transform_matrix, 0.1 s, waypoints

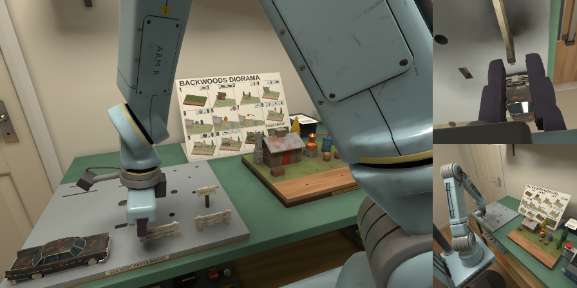R 341 288 67, 0 14 -99, -100 0 0, 18. Base. Camera -37 244 370, 88 -26 -39, -29 -96 -3
matrix: 0.003 -1.000 -0.003 0.341 -0.990 -0.003 0.138 0.288 -0.138 0.003 -0.990 0.067; gripper: 0.018
base: 0.000 0.000 0.000

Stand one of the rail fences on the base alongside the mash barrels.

matrix: 0.004 -1.000 -0.003 0.340 -0.990 -0.005 0.138 0.287 -0.138 0.002 -0.990 0.058
